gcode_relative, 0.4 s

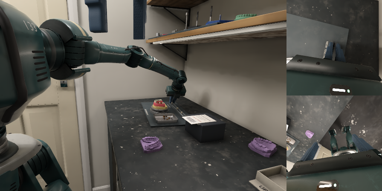R 350 46 374, 0 0 -100, 0 -100 0, 110. L 262 834 37, -29 50 -82, 86 50 0, 11. Base. Camera 482 -192 340, -37 90 -25, 92 38 1

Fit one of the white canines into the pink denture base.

T2 G91 G1 X0.0 Y0.1 Z-1.2 A0.0 B0.0 C0.0 S7.8
